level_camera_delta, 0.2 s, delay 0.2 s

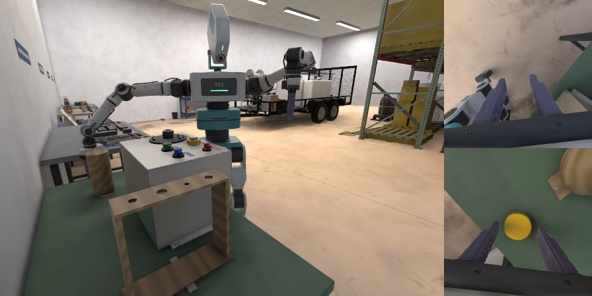R -747 475 1113, 0 100 0, -15 0 -99, 74. L 308 133 941, 0 100 0, -22 0 -98, 47. Base. Camera 522, 0 28 96, 100 2 0

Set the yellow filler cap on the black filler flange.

R500526500499500500500 L500500500 B500500500
